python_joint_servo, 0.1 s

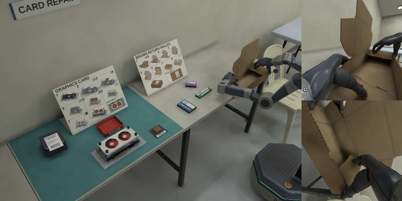R joints 21 23 -59 108 -16 -86 11, 496 -100 869, 24 -38 -89, 94 33 11, 96, tips 16 -12 123, 21 105 124, 3 107 125, -13 107 122, -28 104 102. L joints 24 39 -12 43 86 -85 -55, 569 139 831, -17 -78 -60, -75 50 -43, 96, tips 29 12 122, 20 -96 126, 4 -106 126, -13 -107 122, -28 -104 102. Torso joints 548. Base. Camera -289 1686 1988, 60 -50 -63, -64 -77 0
right.servo_j([0.371, 0.406, -1.038, 1.888, -0.282, -1.497, 0.200])
right.gripper.move(0.096)
right.move_thumb(0.016, -0.012, 0.123)
right.move_index(0.021, 0.105, 0.124)
right.move_middle(0.003, 0.107, 0.125)
right.move_ring(-0.013, 0.107, 0.122)
right.move_little(-0.028, 0.104, 0.102)
left.servo_j([0.415, 0.683, -0.212, 0.747, 1.494, -1.480, -0.952])
left.gripper.move(0.096)
left.move_thumb(0.029, 0.012, 0.122)
left.move_index(0.020, -0.096, 0.126)
left.move_middle(0.004, -0.106, 0.126)
left.move_ring(-0.013, -0.107, 0.122)
left.move_little(-0.028, -0.104, 0.102)
torso.move(0.548)
base.move(0.000, 0.000, 0.000)

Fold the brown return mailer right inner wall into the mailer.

right.servo_j([0.383, 0.400, -1.039, 1.890, -0.269, -1.494, 0.182])
right.move_thumb(0.016, -0.010, 0.124)
right.move_index(0.022, 0.107, 0.124)
right.move_middle(0.004, 0.107, 0.125)
left.servo_j([0.408, 0.678, -0.209, 0.727, 1.505, -1.489, -1.007])
left.move_thumb(0.012, 0.015, 0.120)
left.move_index(0.026, -0.093, 0.127)
left.move_middle(0.004, -0.106, 0.125)
